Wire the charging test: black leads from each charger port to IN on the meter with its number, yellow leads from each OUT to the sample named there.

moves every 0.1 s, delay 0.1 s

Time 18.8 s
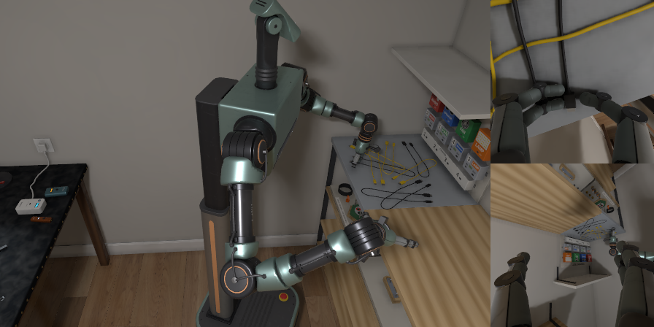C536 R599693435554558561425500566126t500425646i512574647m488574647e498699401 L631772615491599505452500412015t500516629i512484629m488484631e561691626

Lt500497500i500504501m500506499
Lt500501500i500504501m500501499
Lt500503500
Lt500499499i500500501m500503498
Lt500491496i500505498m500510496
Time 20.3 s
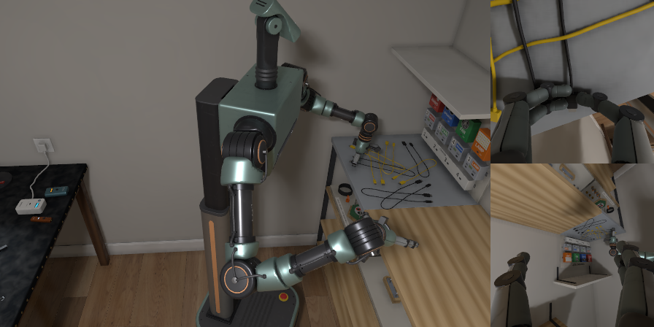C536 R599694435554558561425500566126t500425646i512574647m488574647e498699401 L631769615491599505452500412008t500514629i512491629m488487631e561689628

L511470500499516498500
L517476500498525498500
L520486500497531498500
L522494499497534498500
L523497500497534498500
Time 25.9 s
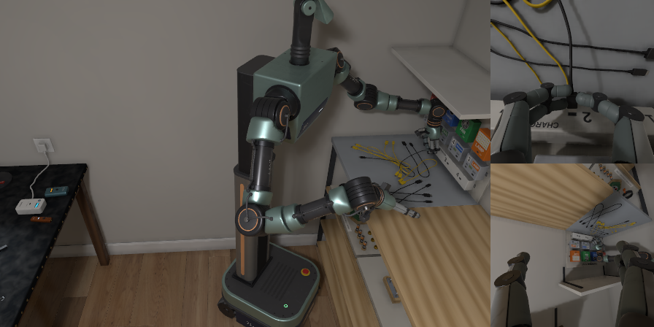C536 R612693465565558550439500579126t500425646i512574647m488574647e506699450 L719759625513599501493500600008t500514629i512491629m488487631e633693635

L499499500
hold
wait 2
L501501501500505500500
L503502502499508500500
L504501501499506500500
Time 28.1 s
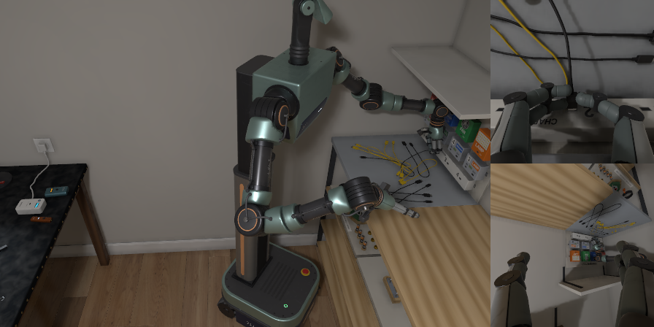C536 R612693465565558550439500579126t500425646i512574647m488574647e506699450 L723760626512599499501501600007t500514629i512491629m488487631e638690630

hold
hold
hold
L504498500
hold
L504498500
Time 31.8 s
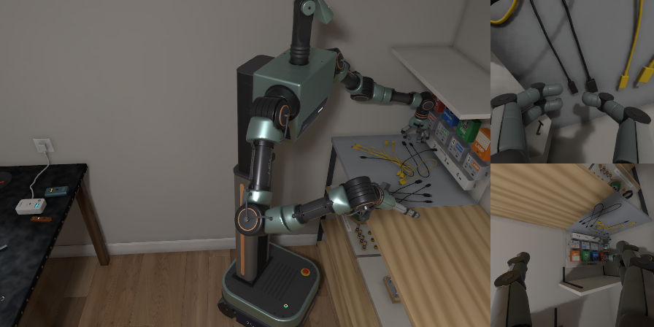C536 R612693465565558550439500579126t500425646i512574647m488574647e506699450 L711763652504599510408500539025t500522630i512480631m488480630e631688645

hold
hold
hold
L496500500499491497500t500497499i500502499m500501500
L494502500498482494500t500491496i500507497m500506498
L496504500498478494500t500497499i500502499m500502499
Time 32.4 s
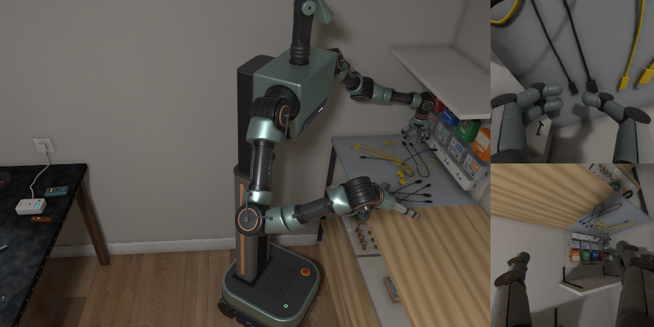C536 R612693465565558550439500579126t500425646i512574647m488574647e506699450 L710763652506599510405502532023t500520629i512481630m488480630e628688648

L499505500498477494500t500492496i500507497m500507497
L502508499499479496500t500502502i500500501m500500501
L503509500500482497500t500498499i500503499m500503499
L502509500500488498500t500504503i500498502m500498502
L500508500t500502502
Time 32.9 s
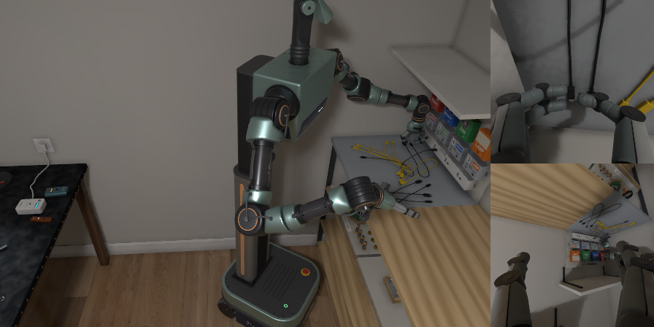C536 R612693465565558550439500579126t500425646i512574647m488574647e506699450 L711768652510599511401510496012t500515627i512486629m488485629e628690646

L500507500500499500500
L499505500500500501500
L498503500500500502500
L497501500500500503500
L496501500500500505500t500501500
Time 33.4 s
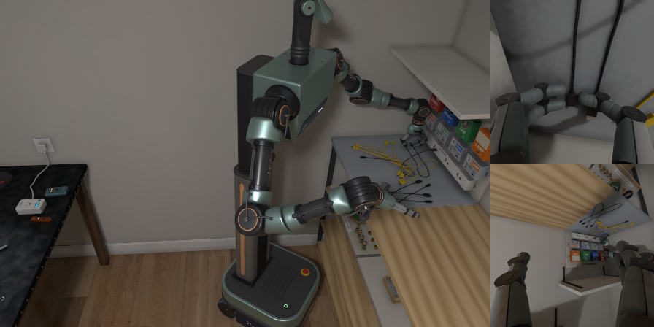C536 R612693465565558550439500579126t500425646i512574647m488574647e506699450 L711771652508599511401509493016t500517629i512484630m488484630e630690642

L496501500500500506500
L497501500500500505500
L498502500500500504500
L498501500
hold
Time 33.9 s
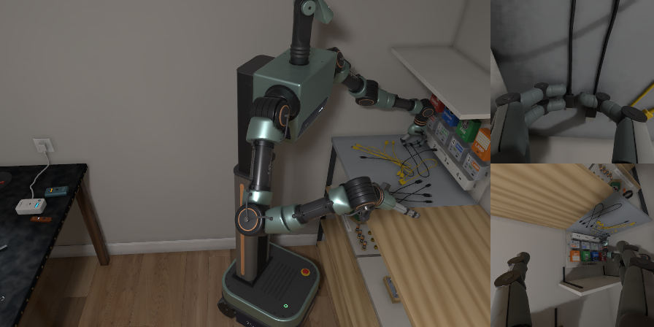C536 R612693465565558550439500579126t500425646i512574647m488574647e506699450 L710772652499599511400500493016t500517629i512484630m488483630e635688637

Lt500501501i500499501
hold
hold
Lt500501501i500499502
hold
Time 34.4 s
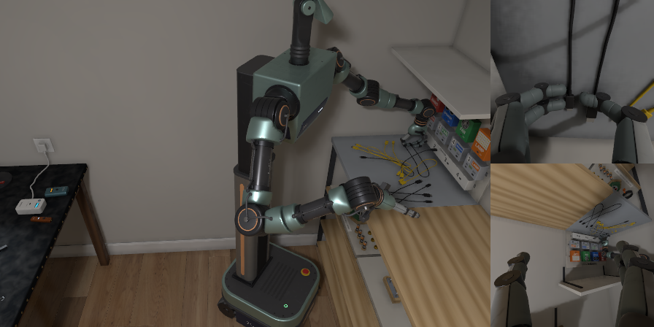C536 R612693465565558550439500579126t500425646i512574647m488574647e506699450 L710772652499599511400500493017t500518629i512484630m488483630e635689637

Lt500501501i500498502
hold
L498502501
L498503501t500499500i500500501m500501500
Lt500495500i500504501m500505500
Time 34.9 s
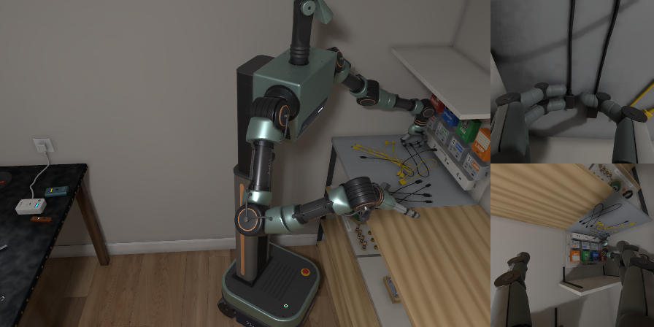C536 R612693465565558550439500579126t500425646i512574647m488574647e506699450 L710772652499599511400500493017t500518630i512484630m488484630e635689637

hold
Lt500496500i500504501m500505500
Lt500497500i500504501m500505500
Lt500502500i500504501m500499500
L498502501500500500500i500504501m500499500
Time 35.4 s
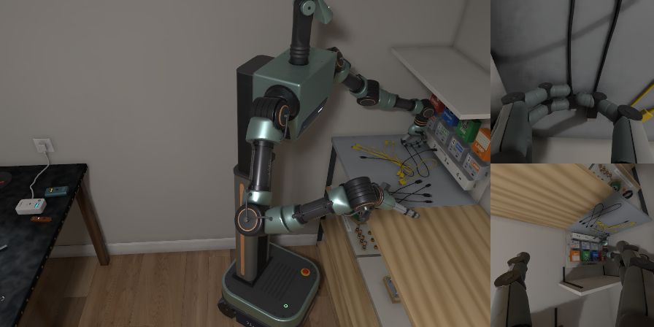C536 R612693465565558550439500579126t500425646i512574647m488574647e506699450 L710772652500599511400500493007t500513629i512490629m488489631e635689637

Li500504501
Li500504501
hold
Lt500499500i500499501m500501500
Lt500491495i500505497m500507496
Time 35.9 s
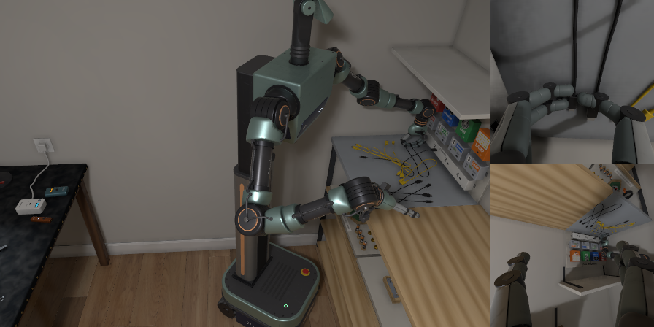C536 R612693465565558550439500579126t500425646i512574647m488574647e506699450 L710772652500599510400500493007t500515629i512494629m488488631e635689637

Lt500484490i500510493m500513492
Lt500481487i500514491m500516490
Li500514492
hold
Lt500481488i500515492m500516491
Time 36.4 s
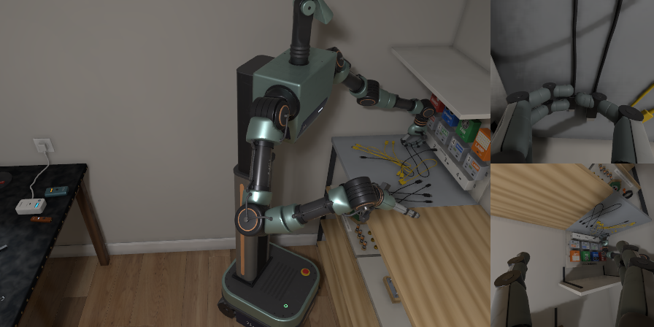C536 R612693465565558550439500579126t500425646i512574647m488574647e506699450 L710772652500599510400500493004t500512628i512493629m488489630e635689637

Lt500481487i500515491
hold
hold
L497494501
L496482501
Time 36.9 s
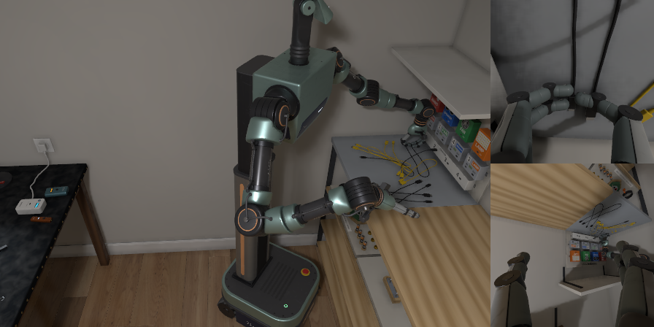C536 R612693465565558550439500579126t500425646i512574647m488574647e506699450 L710771652499599510400500493004t500512629i512493630m488489630e635689638

L495467499500506500500t500483488i500515491m500516491
L494458496500514500500t500486491i500512494m500513493
L493460492500526500500i500513493
L495468489500536500500t500483488i500514491m500515491
L498476486501542500500t500481486i500516489m500517490
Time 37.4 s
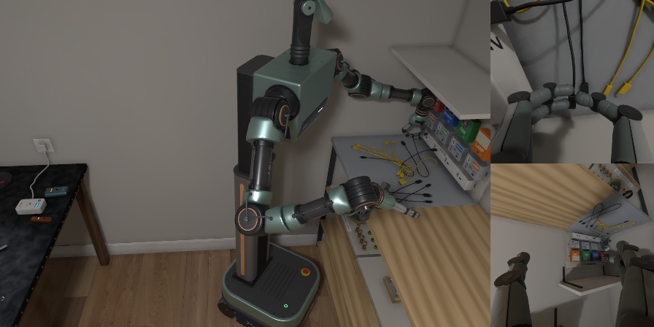C536 R612693465565558550439500579126t500425646i512574647m488574647e506699450 L708754649503599511404500527004t500512629i512494631m488489631e627686652

L499480485501542500500t500480485i500517488m500518489
L500483484501542500500
L500484483500543500500
L502485482500544500500
L505485481500544499500
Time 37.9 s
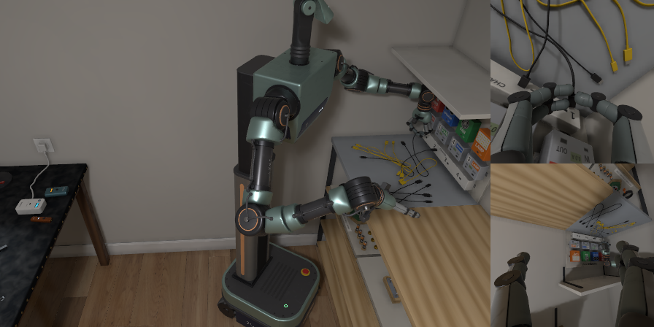C536 R612693465565558550439500579126t500425646i512574647m488574647e506699450 L709746640510599506450500586003t500512630i512494631m488489631e625683656

L511488483500538499500
L517491486500530500500
L521496491500520500500t500482487i500516489m500517490
L520500497t500485490i500513492m500514493
L512501500
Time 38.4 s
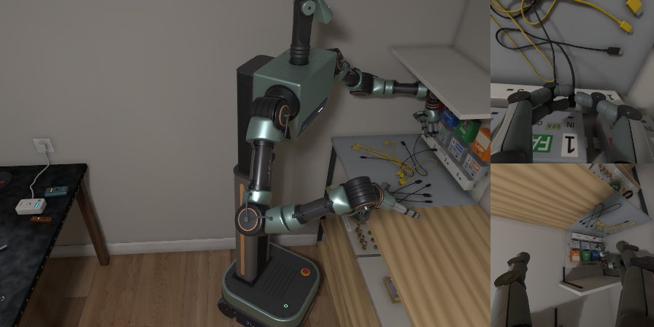C536 R612693465565558550439500579126t500425646i512574647m488574647e506699450 L718743634513599500493500600003t500512630i512494631m488489631e632685648

L504500501m500514492
L499499501
hold
hold
hold
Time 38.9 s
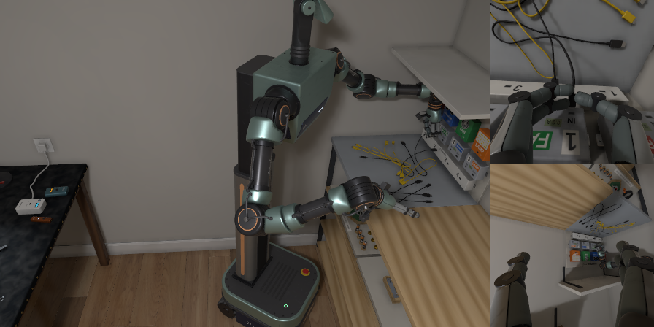C536 R612693465565558550439500579126t500425646i512574647m488574647e506699450 L719743635513599501493500600003t500512630i512494631m488489631e633685646

hold
hold
hold
L499499501501501495500
L500499500501501490500
L501499500
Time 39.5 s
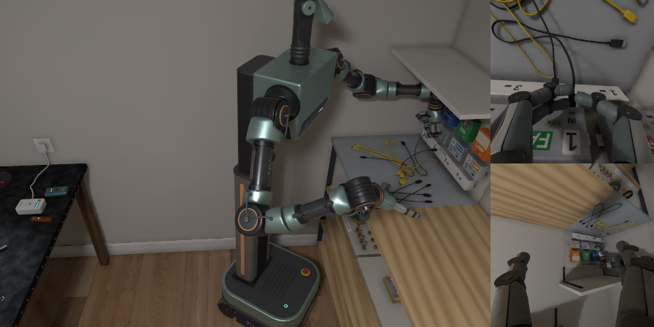C536 R612693465565558550439500579126t500425646i512574647m488574647e506699450 L720743635517599502494500600003t500512630i512494631m488489631e630685649

L503498500
L505498500
L505499500
L504499500500500499500
L504499501t500483488i500515490m500515491
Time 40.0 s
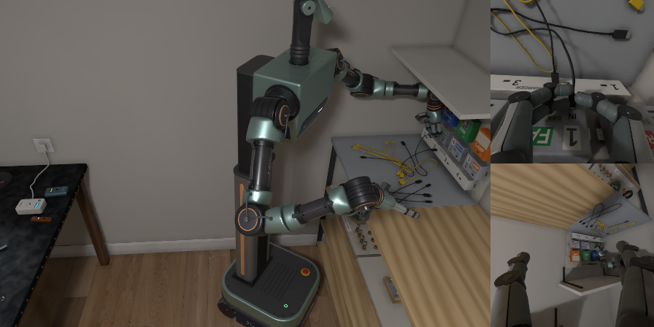C536 R612693465565558550439500579126t500425646i512574647m488574647e506699450 L722743635521598501494500600003t500512630i512494632m488489631e631685648

L504499501t500481486i500516489m500517490
Lt500479484i500518487m500518488
hold
hold
L505499500
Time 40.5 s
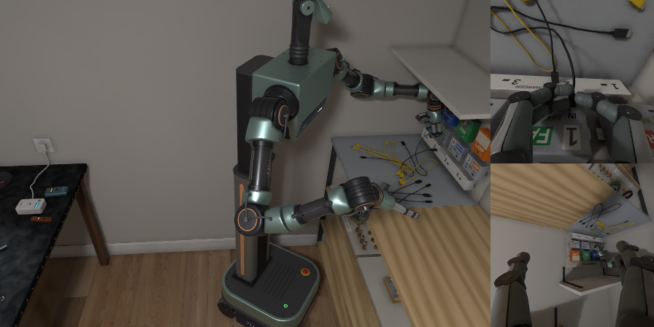C536 R612693465565558550439500579126t500425646i512574647m488574647e507699451 L722743635522598501494500600003t500512630i512494631m488489631e631685648

L507499501
hold
hold
hold
L505499500
L506499500
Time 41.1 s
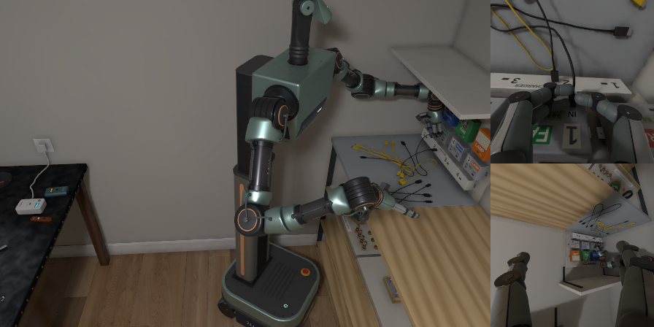C536 R612693465565558550439500579126t500425646i512574647m488574647e507699451 L723743635522598501493500600003t500512630i512494631m488489631e632686647

hold
hold
L503499500
L501499500t500480485i500517488m500518489
Lt500485489i500511491m500513492
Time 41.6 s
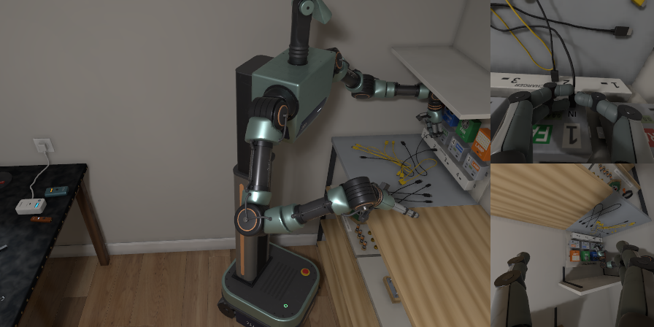C536 R612693465565558550439500579126t500425646i512574647m488574647e507699451 L723743635522598502493500600003t500512630i512494631m488489631e632686647

Lt500496497i500499497m500502497
Lt500505500i500490499m500495499
Lt500507501i500489500m500493500
Lt500507501i500490501m500493501
Lt500504500i500496501m500497501
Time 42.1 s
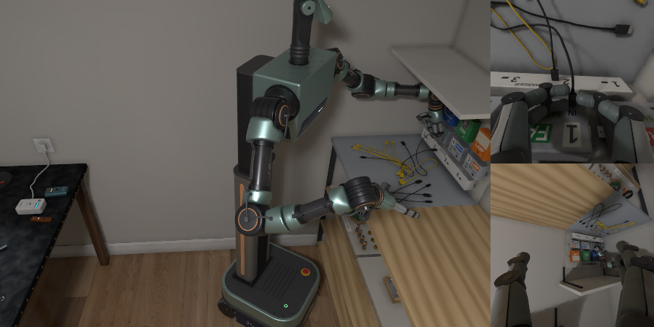C536 R612693465565558550439500579126t500425646i512574647m488574647e506699450 L724743635522597501494500600017t500518630i512484631m488484630e632685647

Lt500501499i500499500m500499500
L496497500t500501500i500499500m500498500
L491493495t500501500
L484489487500499500500m500499500
L476485476500495500500
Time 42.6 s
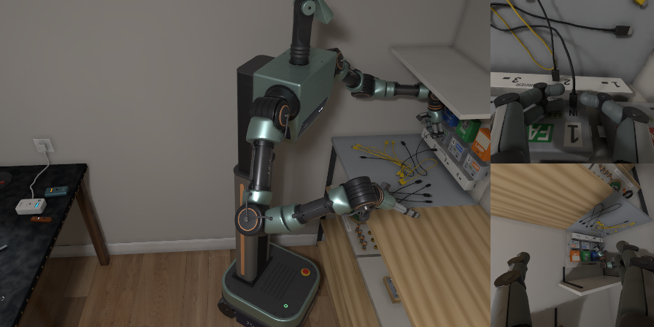C536 R612693465565558550439500579126t500425646i512574647m488574647e506699450 L721741632522597502493500600021t500520630i512482631m488481631e630685650

L470483466500489501500
L469484456500481501500
L472487451499476501500
L477490453499477501500
L483493462499482501500
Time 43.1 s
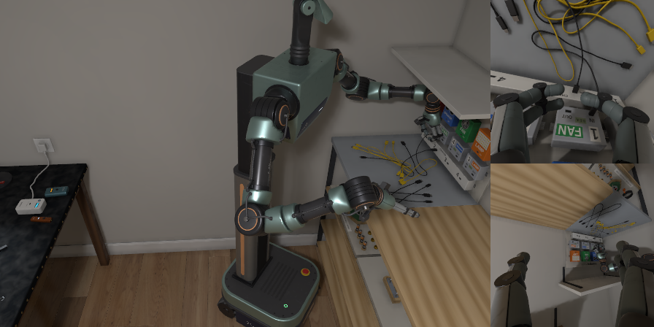C536 R612693465565558550439500579126t500425646i512574647m488574647e506699450 L708735613520598507466500594021t500520629i512482631m488481631e627693644

L487495472499488501500
L490496481500493501500
L494497491
hold
hold
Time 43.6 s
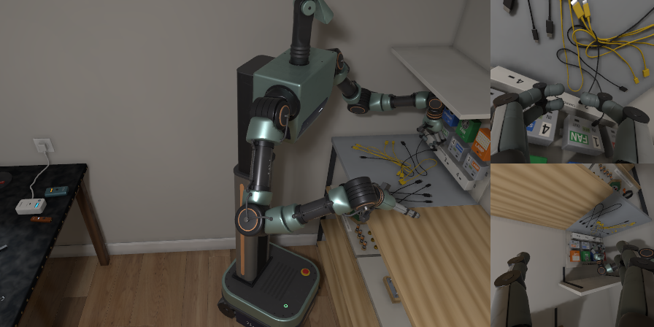C536 R612693465565558550439500579126t500425646i512574647m488574647e506699450 L703733602518598510452500587021t500520629i512482631m488481631e627698635

hold
hold
R499500500
R499504500e502506501 L499504501e500505500
R498511501e501513500 L499511501e500512500
R498516501e501518500 L499516501e500518500
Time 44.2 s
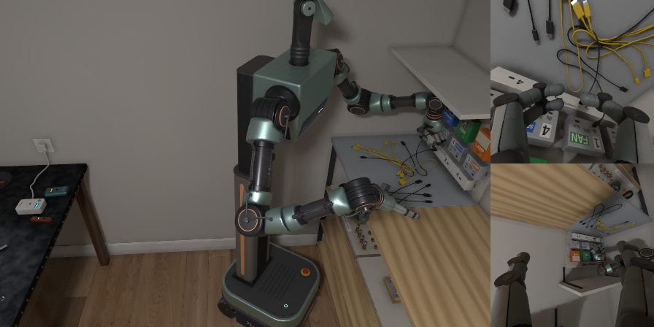C536 R612697465565558550439500579126t500425646i512574647m488574647e506701451 L703736602518598510452500588021t500520629i512482631m488481631e627700635

R499514500e502517500 L499514500e501516499
R499507500e502510500 L499507500e500509499
R499502500
hold
hold
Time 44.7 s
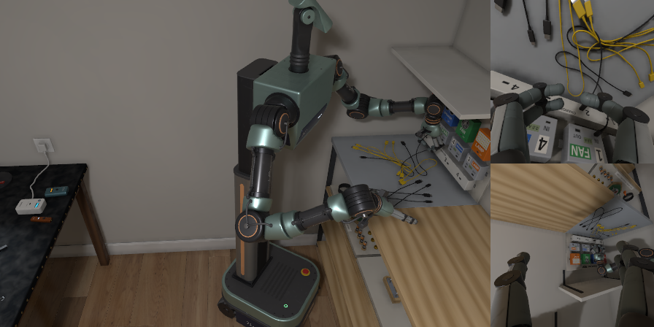C536 R612700465565558550439500579126t500425646i512574647m488574647e506705450 L703739602518598510452500588021t500520629i512482631m488481631e627704635

hold
hold
B501499508
B502498522
B503496534
R499499501 B503496533
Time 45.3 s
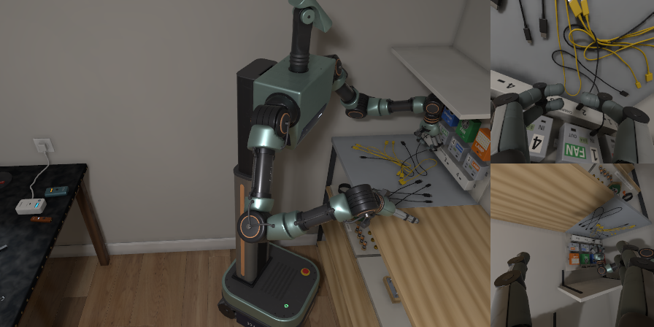C536 R616700467563558552436500577126t500425646i512574647m488574647e512705448 L701739608517598511448500586021t500520629i512482631m488481631e623704639

B502498520
hold
hold
hold
hold
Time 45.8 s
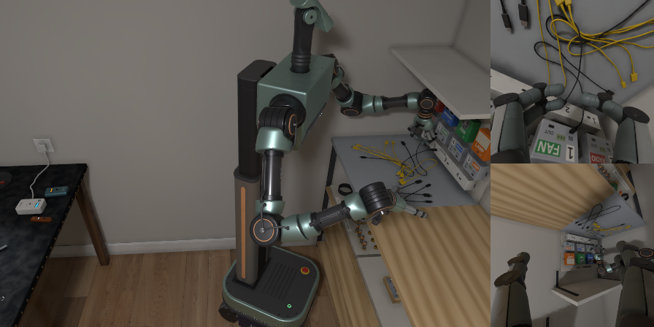C536 R621700470560558555432500574126t500425646i512574647m488574647e517705447 L699739615517598512444500583021t500520629i512482631m488481631e621704642

hold
hold
L500498511500496500500
L501497524499490501500
L502496538498481501500
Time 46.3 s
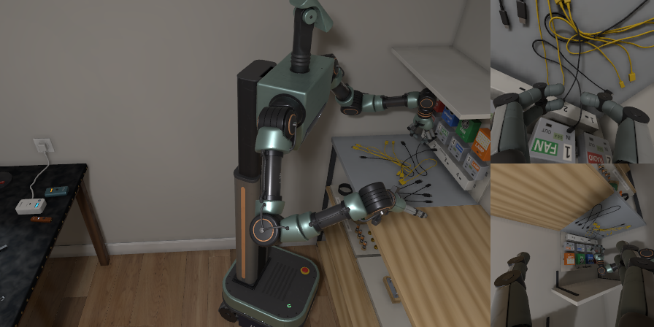C536 R621700470560558555432500574126t500425646i512574647m488574647e517705447 L700739619515598512439499579021t500520629i512482631m488481631e621702645

L504496547498473501500
L505496552498466502500
L505496553497462502500
L504500551496462501500
L503508549496462500500
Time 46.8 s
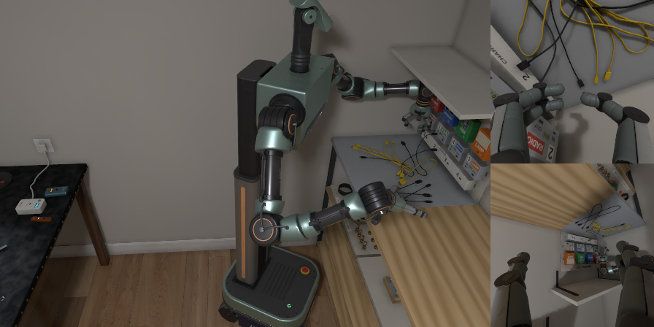C536 R621700470560558555432500574126t500425646i512574647m488574647e517705447 L702738645504599513405500532021t500520629i512482631m488481631e623690657

L502528537497466500500
L501545522498472500500
L500549508499484500500
L500542501
L499530499
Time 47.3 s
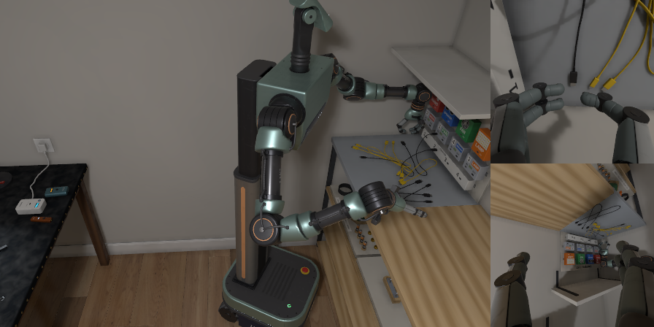C536 R621700471560558555432500574126t500425646i512574647m488574647e517705447 L703758656499599510400499492021t500520629i512482631m488481631e624693652

L498520499
L498510500
L499503500
hold
hold
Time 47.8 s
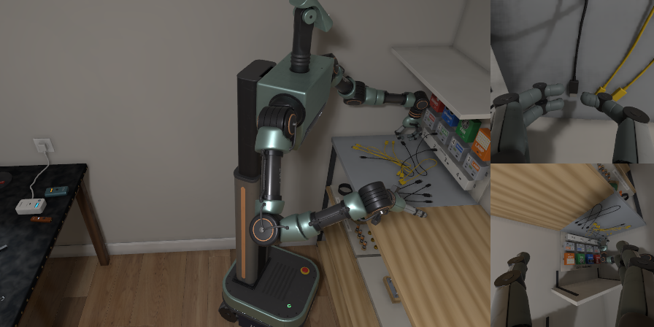C536 R621700471560558555432500574126t500425646i512574647m488574647e517705447 L703764656499599511400500493021t500520629i512482631m488481631e624695650

hold
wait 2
L498505499
L497512499
L497516498
L498516499
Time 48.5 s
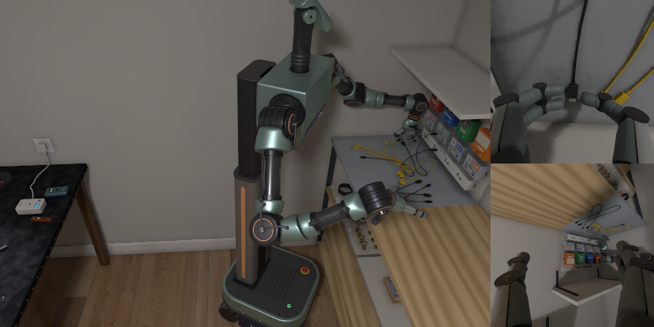C536 R621700471560558555432500574126t500425646i512574647m488574647e517705447 L702768655499599511400500493021t500520629i512482631m488481631e624697648

L498512499
L498508499
L498503500
hold
Li500499501
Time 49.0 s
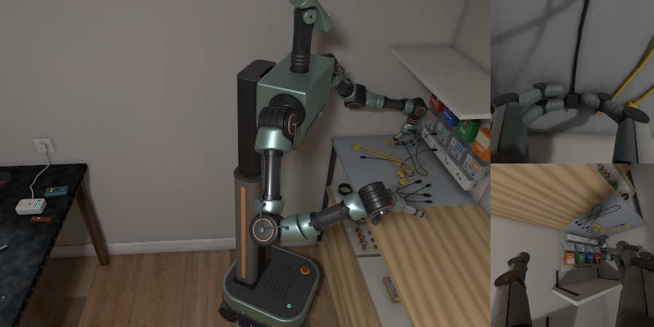C536 R621700470560558555432500574126t500425646i512574647m488574647e517705447 L702772655500599510400500493021t500520629i512482630m488481631e624698646

hold
Li500498501
L498502501
L499503501t500496500i500503501m500504500
Lt500495500m500505500
Lm500505500
L498502500t500497501i500503502m500505500
Lt500502501i500503502m500500499
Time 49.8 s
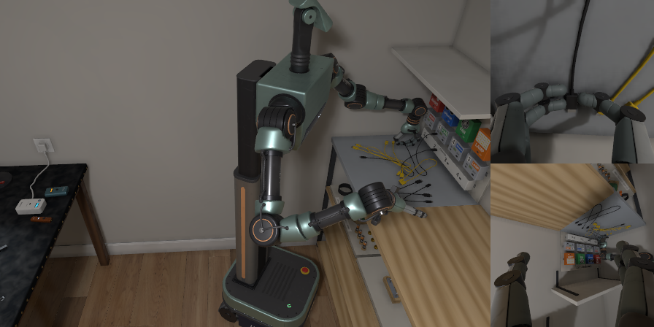C536 R621700470560558555432500574126t500425646i512574647m488574647e517705447 L703772655500599511400500493013t500516629i512485629m488485631e625698646

Li500503501m500500499
Li500504501
hold
Li500503501
Li500503501
